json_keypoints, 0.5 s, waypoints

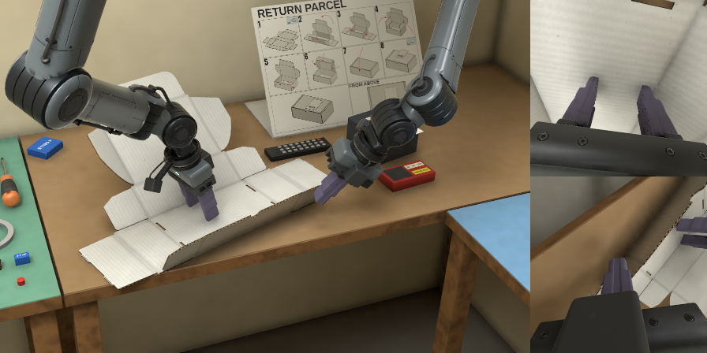R 46 -149 65, 45 36 -82, 43 71 55, 0. L 221 6 18, -1 -28 -96, 100 -5 0, 52. Base. Camera -847 821 917, 63 -58 -53, -67 -74 2
{"right": {"points": [-8.4, -192.4, 163.0, 41.3, -156.3, 59.4, 49.9, -142.0, 70.5]}, "left": {"points": [222.2, 39.9, 133.3, 256.8, 4.5, 18.3, 185.3, 8.0, 18.0]}, "base": [0.0, 0.0, 0.000]}

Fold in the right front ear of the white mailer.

{"right": {"points": [6.3, -253.4, 163.6, 43.9, -202.7, 61.0, 44.9, -185.6, 71.8]}, "left": {"points": [216.7, 41.6, 125.5, 251.5, 6.4, 10.4, 179.2, 10.2, 10.2]}, "base": [-0.1, 0.0, 0.000]}
